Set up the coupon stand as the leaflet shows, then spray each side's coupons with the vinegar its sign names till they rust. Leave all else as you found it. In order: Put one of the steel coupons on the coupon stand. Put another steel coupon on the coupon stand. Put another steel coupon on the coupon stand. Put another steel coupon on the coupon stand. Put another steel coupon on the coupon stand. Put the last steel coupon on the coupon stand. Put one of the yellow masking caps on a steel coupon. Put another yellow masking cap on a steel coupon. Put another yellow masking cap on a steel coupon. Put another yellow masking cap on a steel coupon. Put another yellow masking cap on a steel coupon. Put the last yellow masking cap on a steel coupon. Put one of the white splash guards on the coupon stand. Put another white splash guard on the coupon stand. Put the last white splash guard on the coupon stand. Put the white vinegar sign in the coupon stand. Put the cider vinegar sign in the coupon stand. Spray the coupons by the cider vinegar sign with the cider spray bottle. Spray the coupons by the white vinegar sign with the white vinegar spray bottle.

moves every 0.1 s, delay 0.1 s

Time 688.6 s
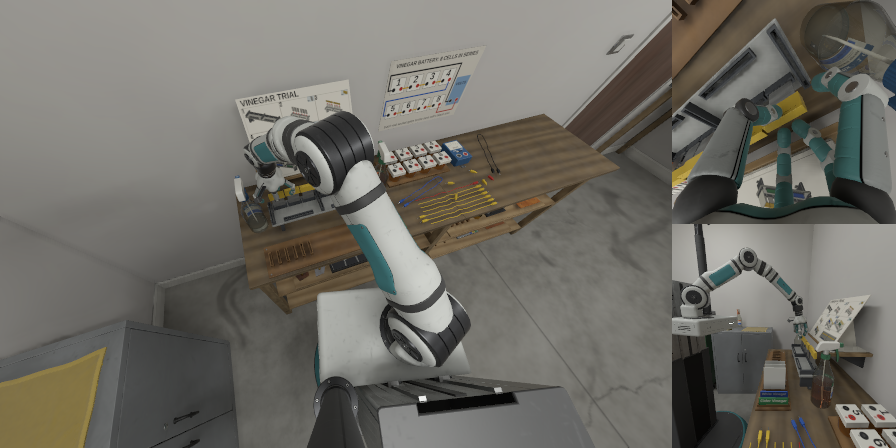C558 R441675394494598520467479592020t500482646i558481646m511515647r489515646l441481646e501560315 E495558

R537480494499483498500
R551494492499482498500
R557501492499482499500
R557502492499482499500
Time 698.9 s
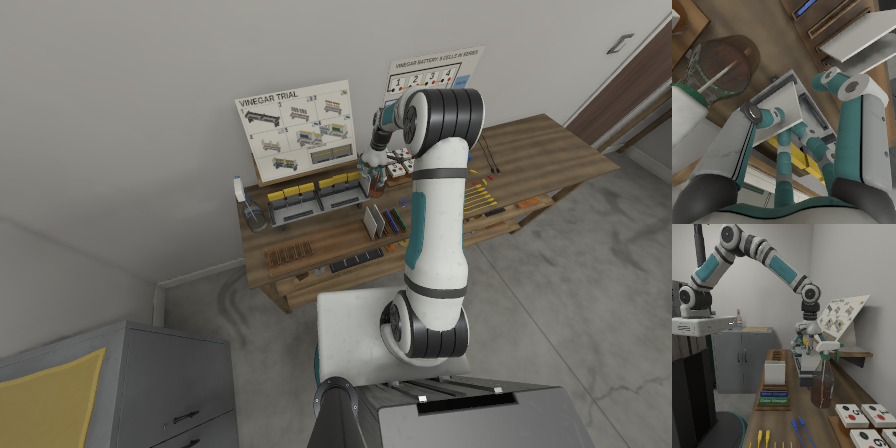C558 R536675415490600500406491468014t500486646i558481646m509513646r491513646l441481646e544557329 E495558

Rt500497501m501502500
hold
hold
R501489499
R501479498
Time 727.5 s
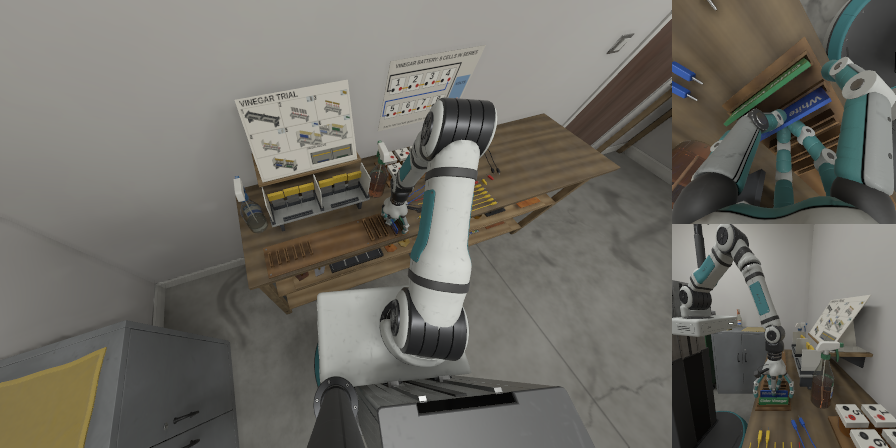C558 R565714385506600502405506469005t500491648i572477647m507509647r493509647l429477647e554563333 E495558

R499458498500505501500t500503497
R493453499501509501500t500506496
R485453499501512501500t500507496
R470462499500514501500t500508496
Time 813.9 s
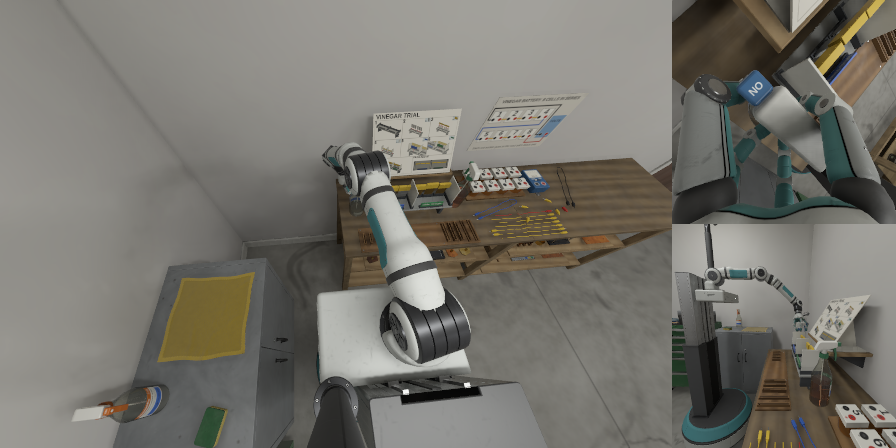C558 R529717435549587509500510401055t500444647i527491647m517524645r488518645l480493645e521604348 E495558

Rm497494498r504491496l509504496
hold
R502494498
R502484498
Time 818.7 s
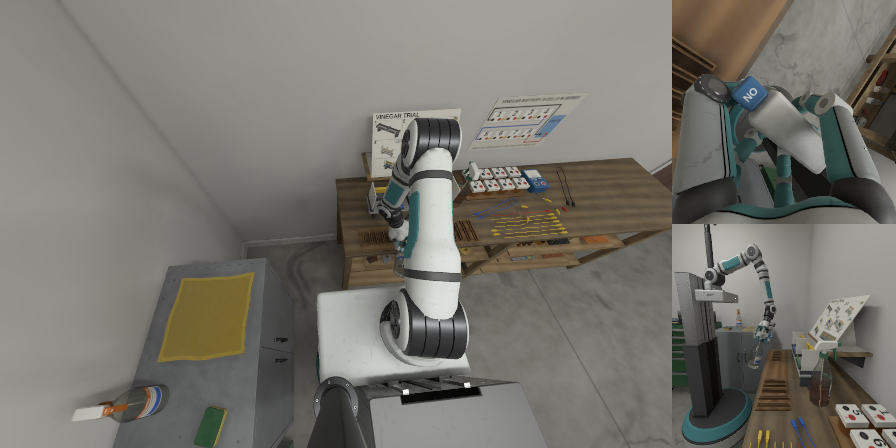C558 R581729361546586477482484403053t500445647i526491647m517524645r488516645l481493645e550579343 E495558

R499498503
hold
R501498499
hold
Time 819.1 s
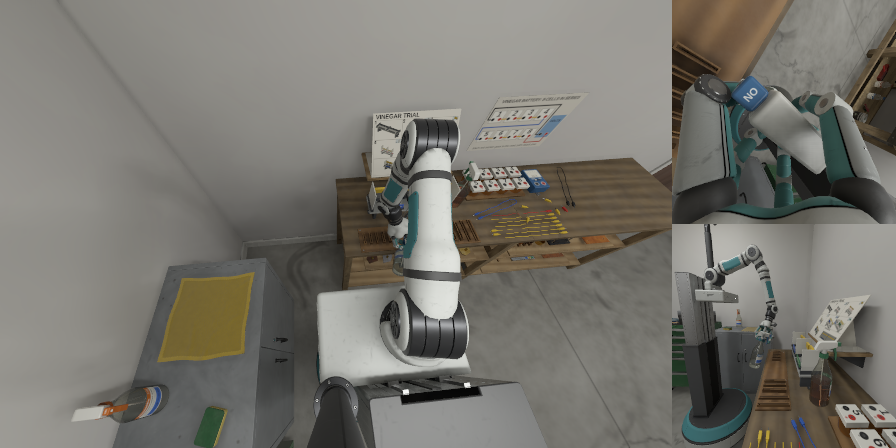C558 R581729363546586476480484403053t500445647i526491647m517524645r488516645l481493645e550579343 E495558

Rr503497499l506499498
Rt500513498i478507488m498490497r505494497l510500496
Rt500522495i469510480m492480490r512485489l521503488
Rt500530491i461513470m486473483r518477480l530507479
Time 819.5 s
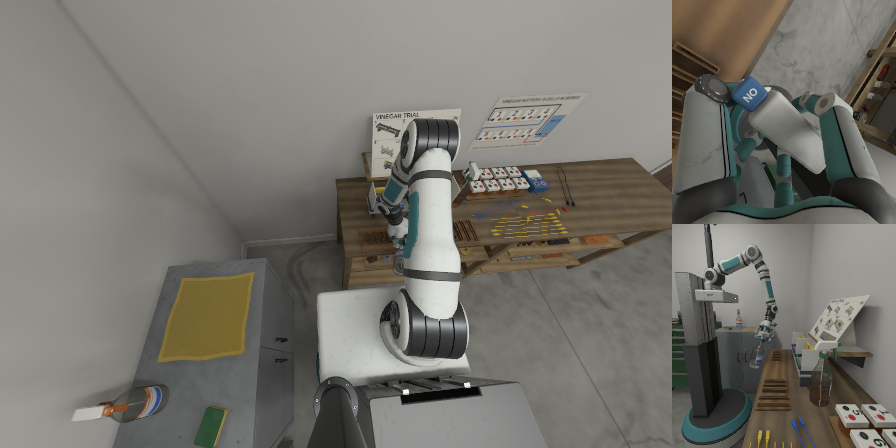C558 R581729363546586476480484403052t500446647i526491647m517523645r488516646l481493645e550579343 E495558

Ri460514469l530508479
Rt500523492i460515468m489477487l530511478
Ri463514472m490478488r517479481
Rm491477488l530512478
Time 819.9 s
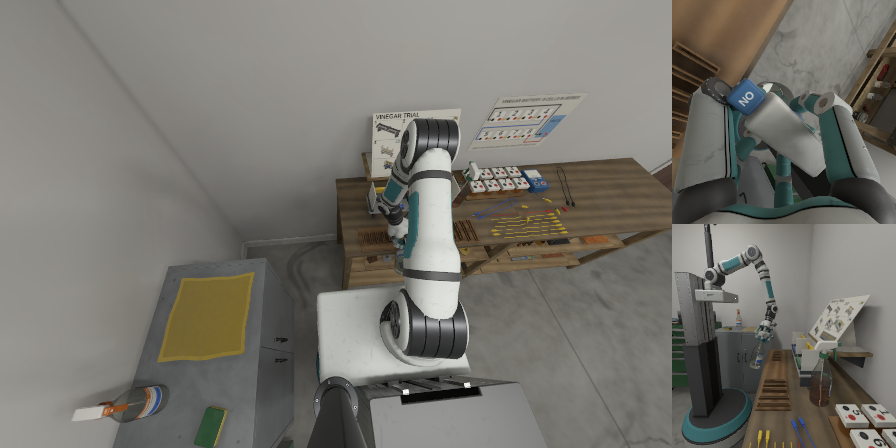C558 R581729363546586476480484403041t500455645i525490646m514520642r489513645l482491645e550579343 E495558

Rt500516495i465514475m493479490r515482484l527512481
Rt500510497i470512481m497484495r512487489l521510487
Rt500507498i474511484m500487497r509490492l517509490
Rt500505498i476510486m501489498r508492494l514508492
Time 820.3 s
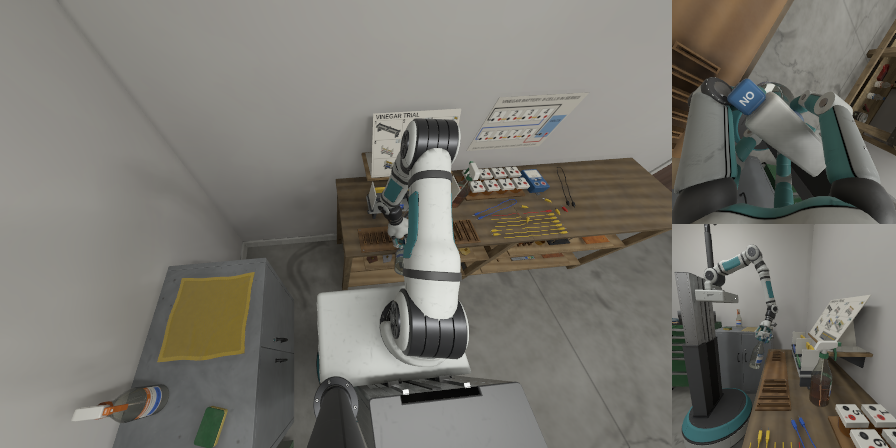C558 R581729363546586476480484403043t500453645i526490646m515520643r489514645l482491645e550579343 E495558

Rt500506498i478510487m501491498r506494495l512508493
Rt500506499i480509489m501492499r505496497l510507495
Rt500507499i481508490m500492498r504496497l509506495
Rt500507499i482508490m500492498r504496497l508504496
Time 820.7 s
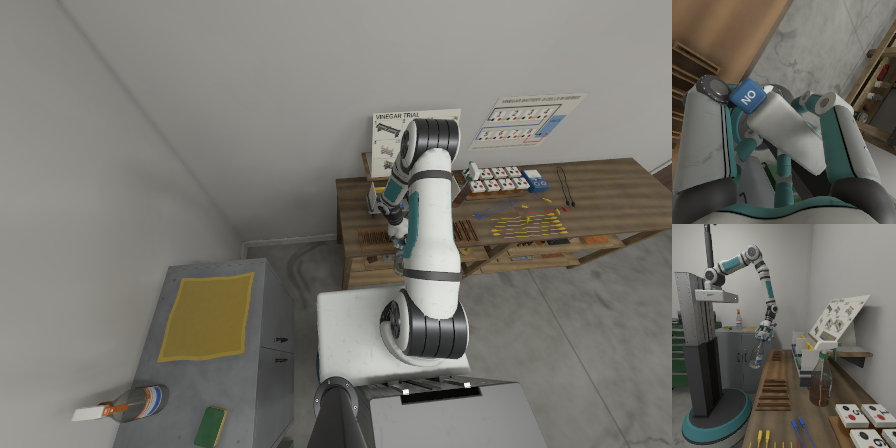C558 R581729363546586476480484403050t500448646i526491646m517523645r489515645l482493645e550579343 E495558

Rt500507499i482507491l507503497
Ri483507491
Rm500492498r503496498l506503498
Ri480508490l507503497
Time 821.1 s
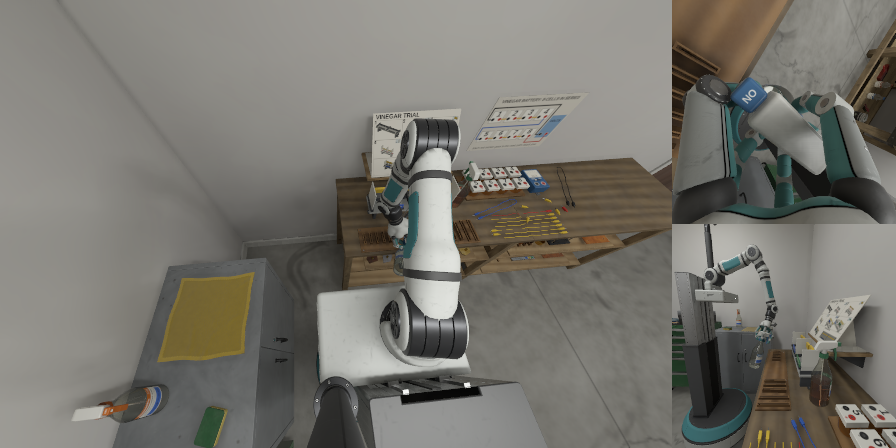C558 R581729363546586476480484403051t500447646i527491646m517523645r489516645l482493645e550579343 E495558

Rt500517496i471510482m493483492r510487491l517506490
Rt500527492i461513472m486473483r517477481l528509480
Rt500527492i461513470m486472483r518476480l529509479
Ri460514469m489475486l529511478
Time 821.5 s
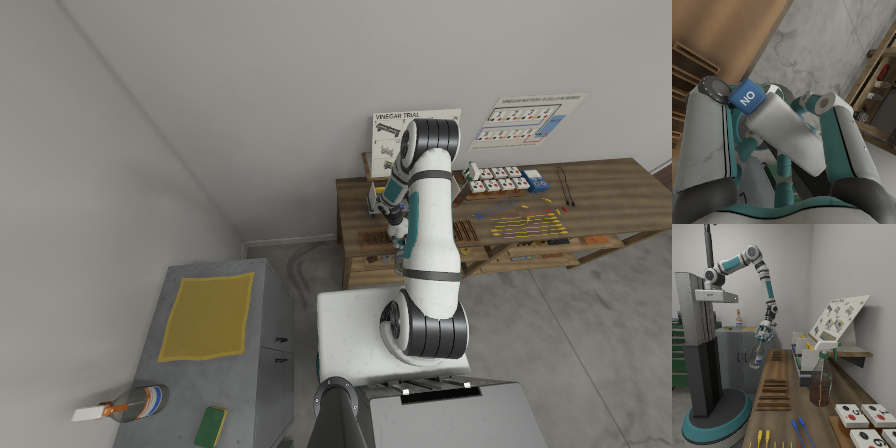C558 R581729363546586476480484403044t500453645i526491646m514520643r489514645l482492645e550579343 E495558

Rt500520493i462515471l530513477
Ri462515472m490477487l529514477
Rt500518494i463515473m490477488r517480482l528514478
Rt500512497i468513479m495482493r513485488l522512485
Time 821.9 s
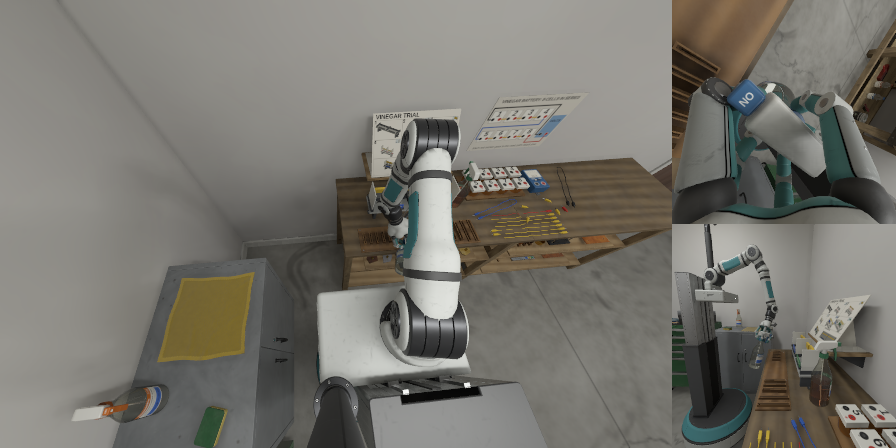C558 R581729363546586476480484403041t500455645i526491646m514520643r490514645l483492645e550579343 E495558

Rt500508498i472512483m498486496r510489491l517511488
Rt500505499i476511486m500489498r508492494l514510491
Rt500505499i478510488m501490498r506494496l512509493
Rt500505498i480509489m501491498r505495496l510507494
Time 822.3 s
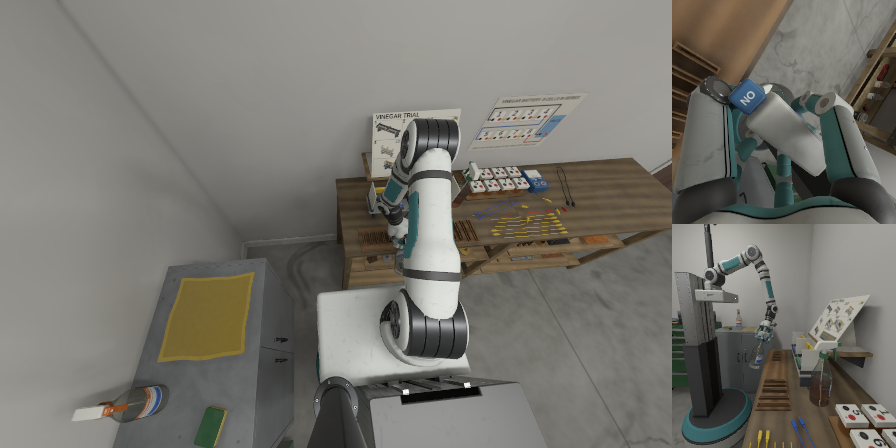C558 R581729363546586476480484403046t500452646i526491646m515521644r489514645l482493645e550579343 E495558

Rt500505498i481508489m500491497r505496496l508506495
Ri482508491m500491498r504496497l507505496
Rt500507499i482507491m500492498l506504497
Ri483507491
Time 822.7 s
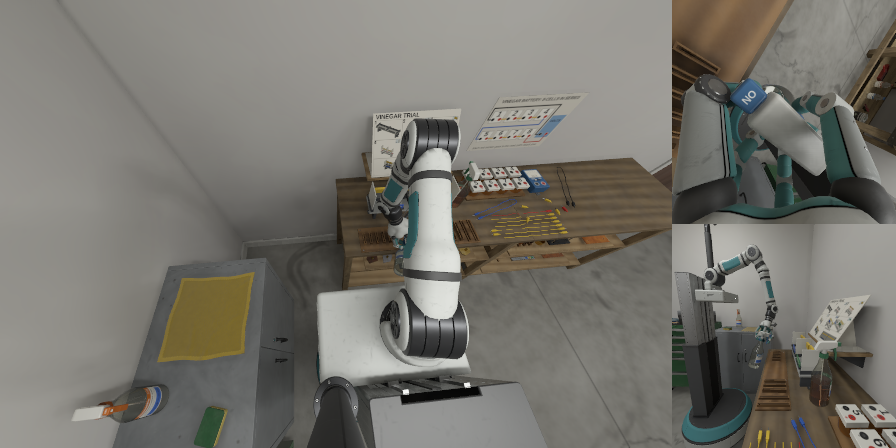C558 R581729363546586476480484403051t500446646i527492647m517523645r489516645l482495645e550579343 E495558

Ri480508490l506503497
Rt500518496i471510482m494482492r511486491l517506490
Rt500528492i461513471m486473483r517477481l528509480
Ri461514470m486473483r518476480l529510479
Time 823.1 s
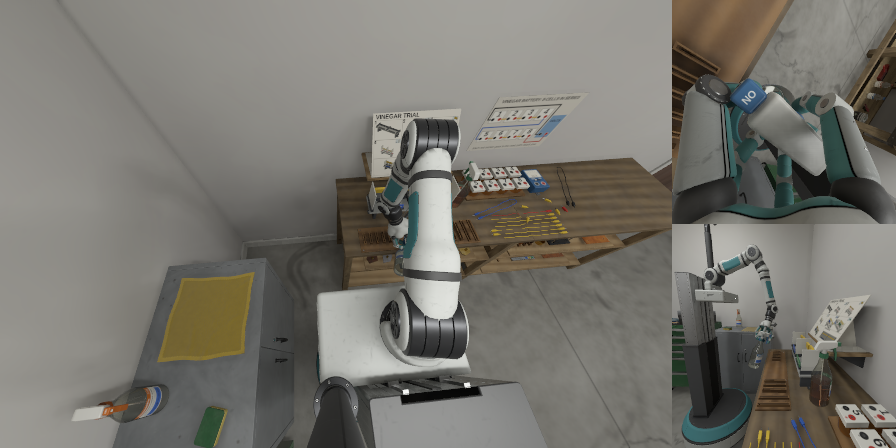C558 R581729363546586476480484403049t500449646i526492646m516522644r489516645l482494645e550579343 E495558

Ri460514469m488475486l529511478
Rt500519494i462514471l529513477
Ri462514472r517478480
Rt500517494i463514472m490477487r516479482l528513478
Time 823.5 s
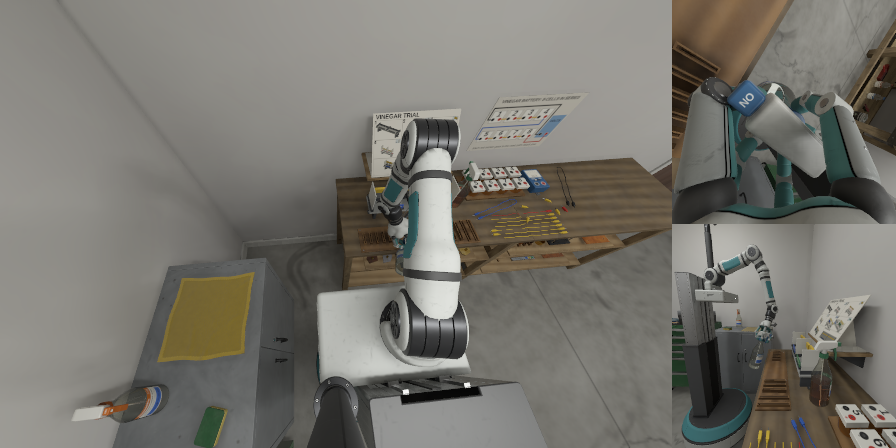C558 R581729363546586476480484403042t500455645i526491646m514520643r490514645l483493645e550579343 E495558

R500499499500498500500t500512496i468513478m494482492r513484487l522512484
R500499499500495500500t500508498i472512483m498486496r510489492l517511489
R500498499500492500500t500505499i476511486m500489498r507492494l514510491
R499498498499489500500t500504499i478510487m501490498r506494496l511509493
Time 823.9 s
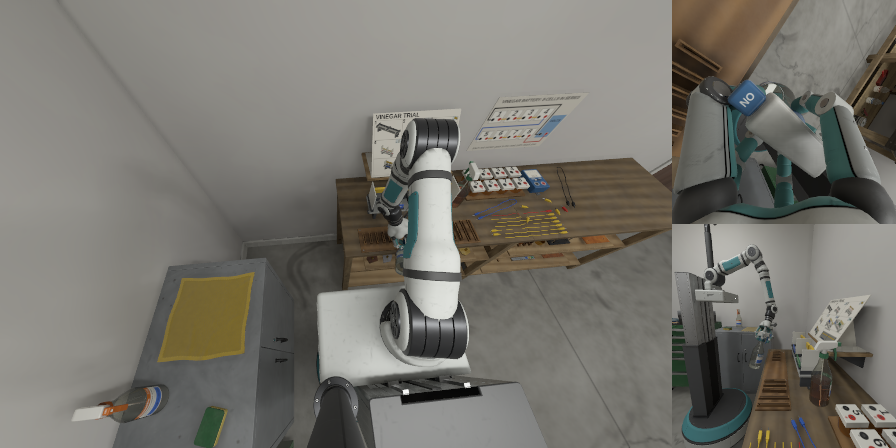C558 R581729363546586478484484403045t500452645i526491646m515521644r490515645l483494645e549579343 E495558

R499499498499490499500t500505499i480509489m501491498r505495497l509507495
R500499499500492499500t500505499i481508490r504495497l508506496
R500499499500495500500i482507490m500491498r504495497l507504496
Rt500506499i482507491m500492498l506504497
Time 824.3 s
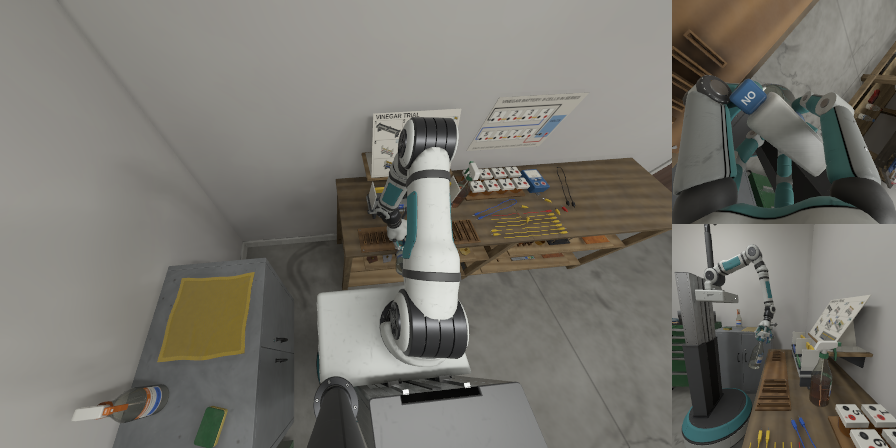C558 R580729363549586484497484401050t500447646i527492646m516523645r489516646l482495645e548578343 E495558

Ri483507491m501492498r504496497l505503497
R501498499r503496497
Ri483507492l505502497
Rm501492498
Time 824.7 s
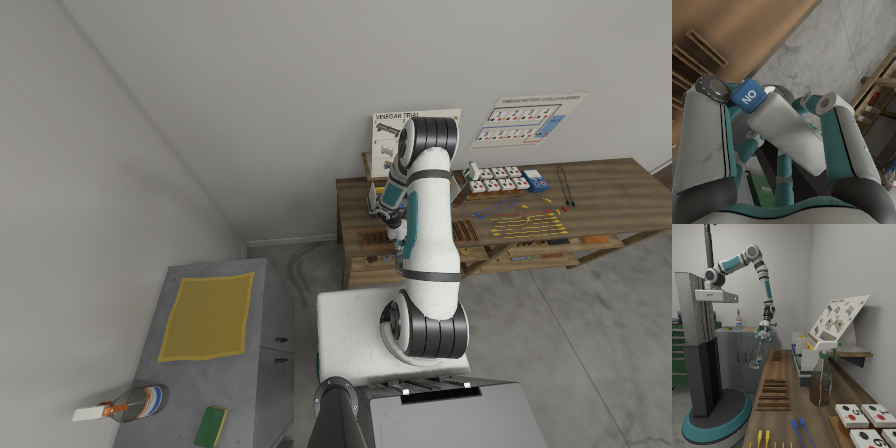C558 R580729363549586485498483401052t500447646i527492647m517523645r489516645l482495645e548578343 E495558

hold
Rt500507499i484506492r503496498l505501498
Rt500511498i477508487m498489496r506492495l510502495
Rt500521495i467511478m491479489r513483488l521506487
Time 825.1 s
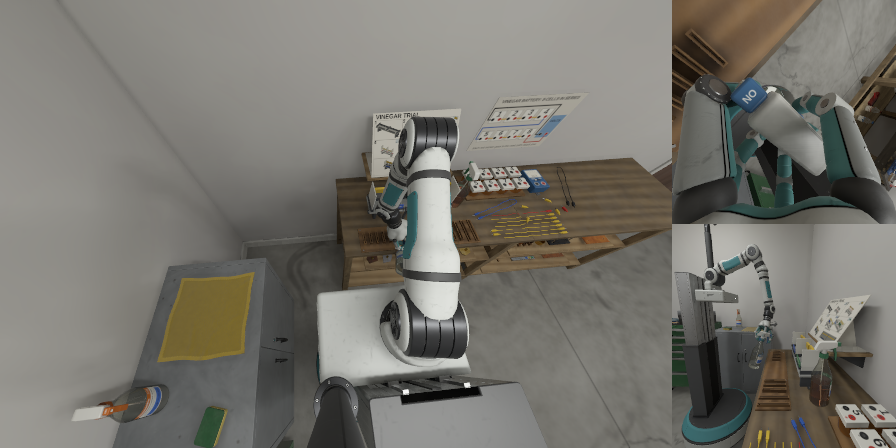C558 R580729363549586485498483401052t500446646i527492647m517523645r489516645l482495645e548578342 E495558

Rt500528492i461513470m486473483r518476481l528508480
Ri460514469m488474485r518476480l529509479
Rt500522493i459515468m489476486l529511478
Rt500518494i462514472l529512477
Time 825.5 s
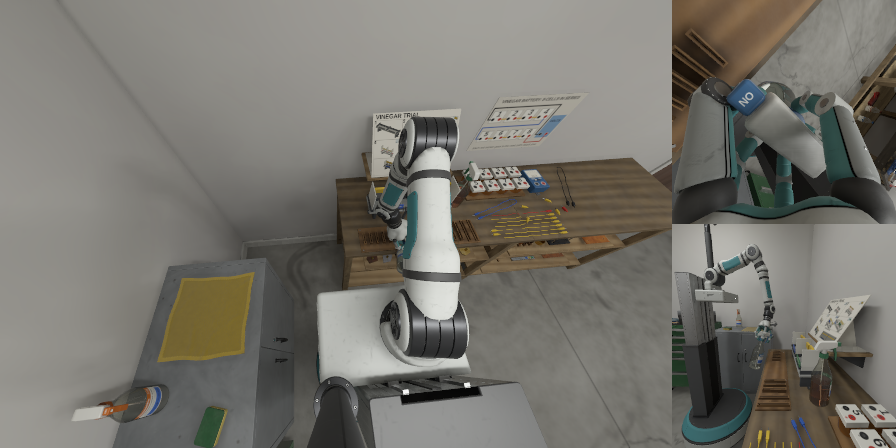C558 R580729363549586485498483401041t500455645i526491646m514520643r490514645l483493645e548578342 E495558

hold
Rt500515495i465514475m492479489r515482484l526512481
Rt500510497i470513480m496484494r512486489l520510486
Rt500506498i473512483m498487496r509490492l516509489
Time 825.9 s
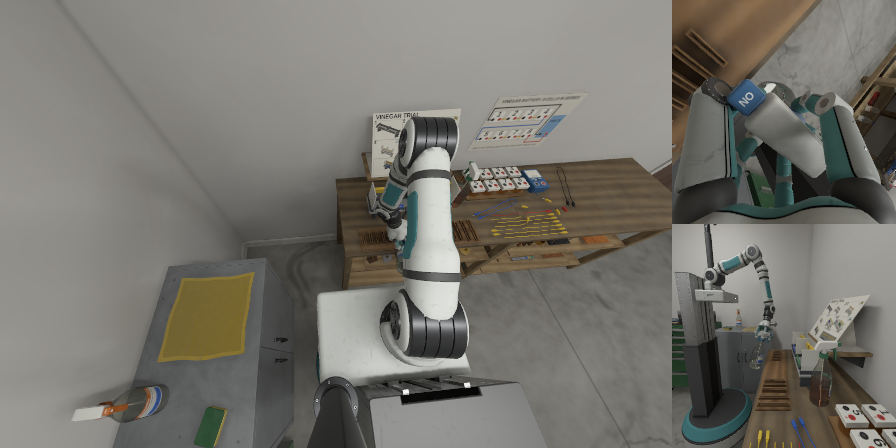C558 R580729363549586485498483401042t500455645i526491646m514520643r490514645l483493645e548578342 E495558

Rt500505499i476511486m500490498r507492495l514508492
Rt500505499i478510487m501491498r506494496l511507493
Rt500505499i480509489m501492499r505495497l509506495
Rt500505499i481508490m501492498r505496497l508505496
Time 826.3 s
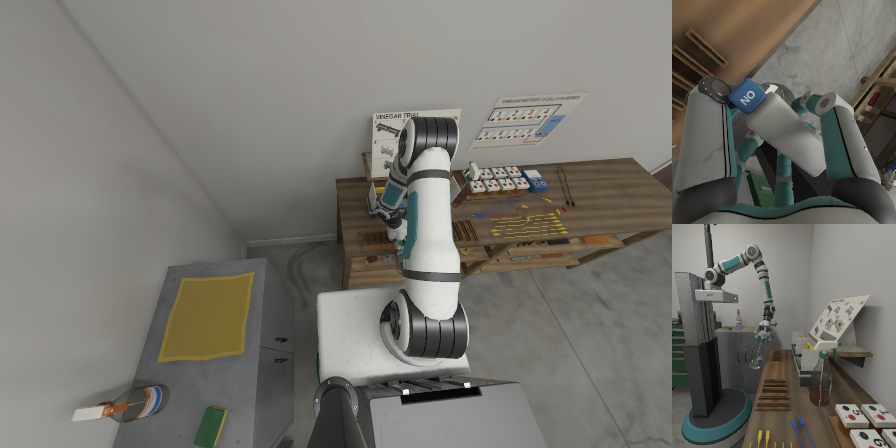C558 R580729363549586485498483401048t500449646i527492646m515522644r489515645l482494645e548578342 E495558

Ri482507490m501492498r504496497l507504496
Ri482507491m501492498l506503497
Rt500507498i483507491m501493498l505502497
hold
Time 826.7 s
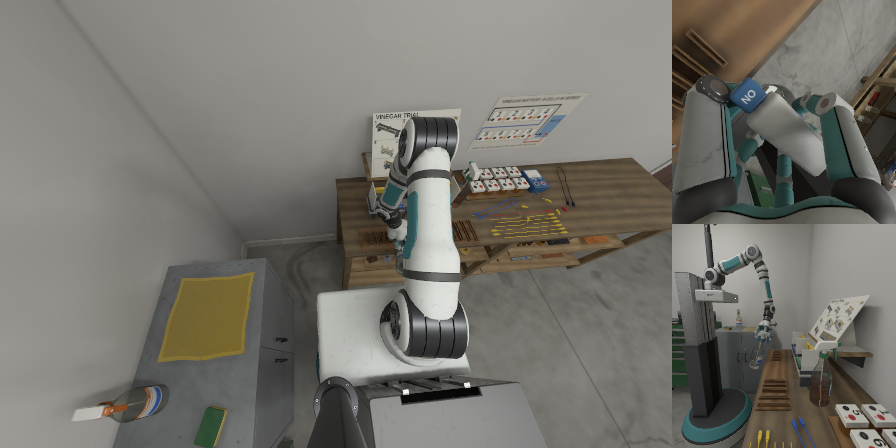C558 R580729363549586485498483401050t500447646i527492647m516523645r489516645l482495645e548578342 E495558

Ri480508489m500492498l506502497
Rt500517497i471510482m494483493r511487491l517505490
Rt500527492i461513471m487474484r517478481l527508480
Rt500527492i460513469m487474483r518477480l528509479
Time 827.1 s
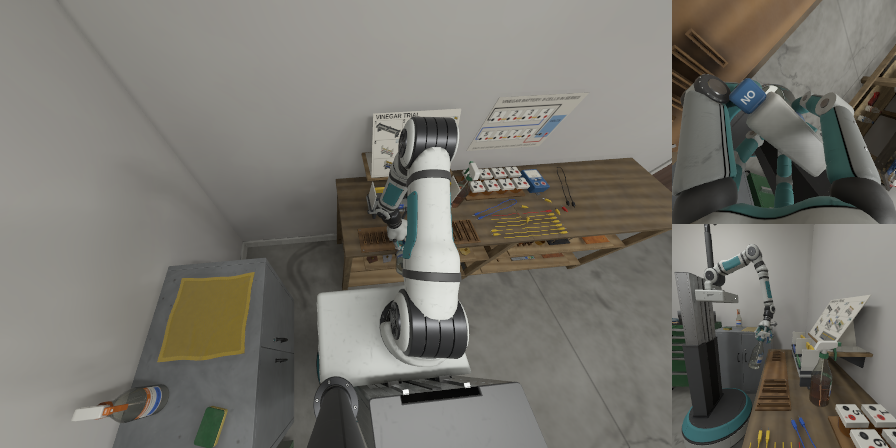C558 R580729363549586485498483401048t500449646i526492646m515522644r489515645l482495645e548578342 E495558

Ri460514468m489476485l529510479
Rt500519494i462514471r517478480l529512478
hold
Rt500517495i463514472m490477487r516479482l528512479
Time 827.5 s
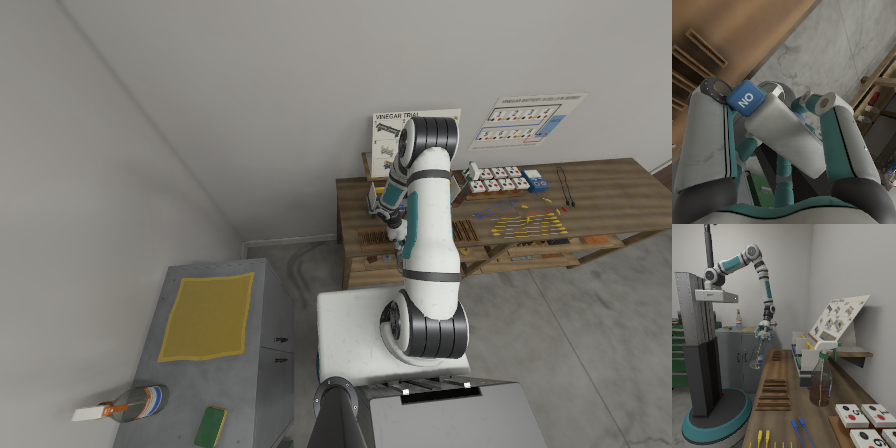C558 R580729363549586485498483401041t500455644i526491646m514520643r490514644l483493644e548578342 E495558

Rt500511497i468513478m494482492r513485488l522510485
Rt500507499i472512483m498486496r510489492l517509489
Rt500505499i475511485m500489497r508492494l514508491
Rt500504499i478510487m501491498r506494495l511507493
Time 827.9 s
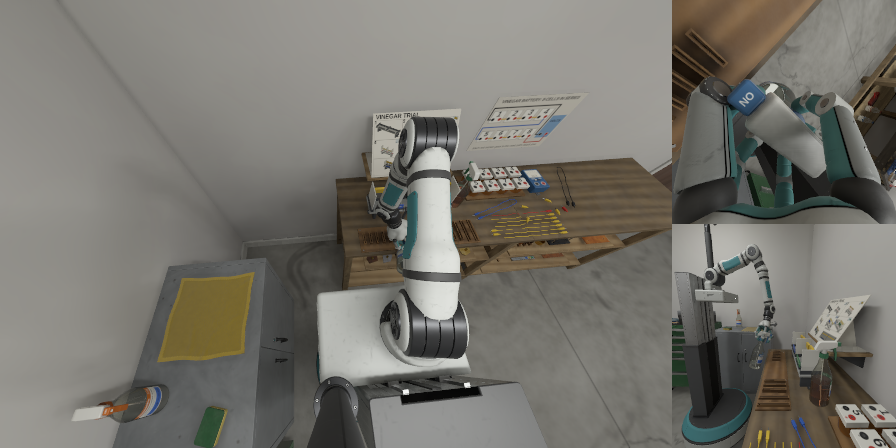C558 R580729363549586485498483401044t500452645i526492646m515521644r490514645l483494644e548578342 E495558

Rt500505499i479509489m501492498r505495497l509506495
Rt500505499i481508490m501492498r504496497l507504496
Ri481507491m501492499l506503497
Rt500506499i482506491m501493499
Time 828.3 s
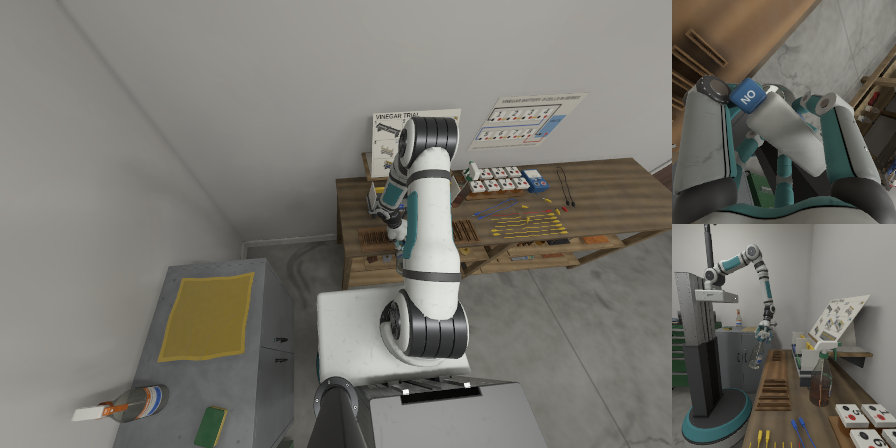C558 R580729363549586485498483401049t500448646i527492647m516522644r489516645l482495645e548578342 E495558

Rr503496498l505502498
Ri483506491
hold
Rt500516497i472510483m495484493r510488492l515505491
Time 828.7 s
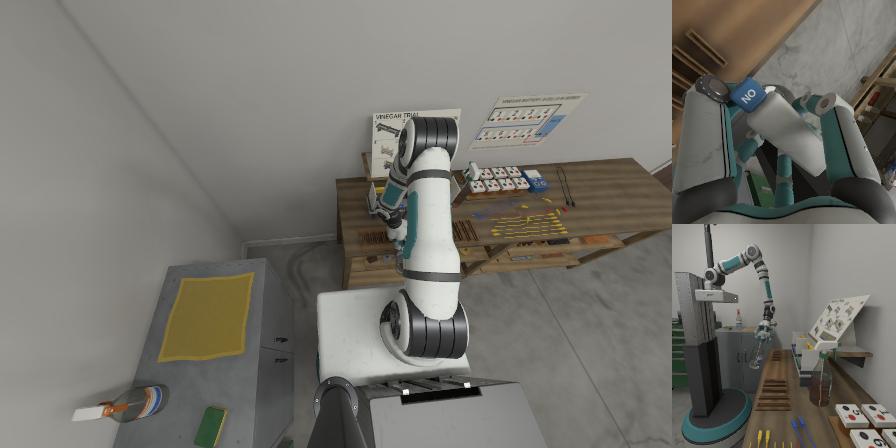C558 R580729363549586485498483401051t500447646i527492647m516523645r489516645l482495645e548578342 E495558

Rt500526492i462513471m488474484r517478482l526508481
Rt500527492i460513469m487474483r517477480l528508479
Ri459514468m488476485l528510479
Rt500519494i462514472r517478481l529512478
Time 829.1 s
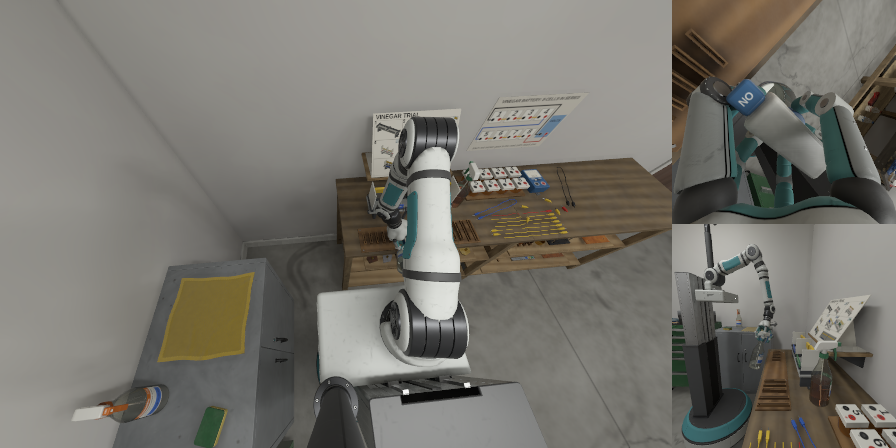C558 R580729363549586485498483401041t500455645i526491646m514520643r490514644l483493644e548578342 E495558

Rm489476486r517478480
Rt500517494i462514471
R500499498500498500500t500512496i467512477m494482491r513484487l522510484
R500499498500495500500t500508498i471511482m497486495r510488491l518509488
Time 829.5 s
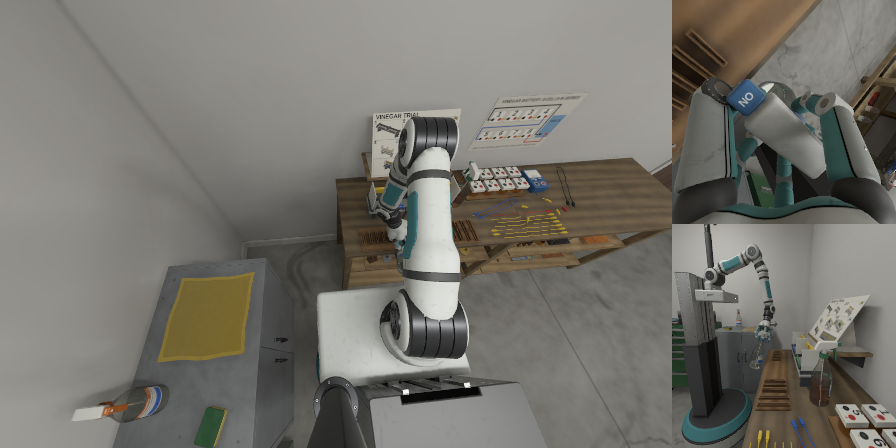C558 R580729363549586485499483401041t500456645i526492646m514520643r490514644l483494644e548578342 E495558

R501498498501491500500t500505499i474510485m499488497r508491494l515508491
R501499497501488499500t500504499i477510486m501490498r506493495l512507493
R500499497501488499500t500505499i479509488m501491498r505495496l509506494
R499499497500490500500t500505499i480508489m501492498r505496497l508505495
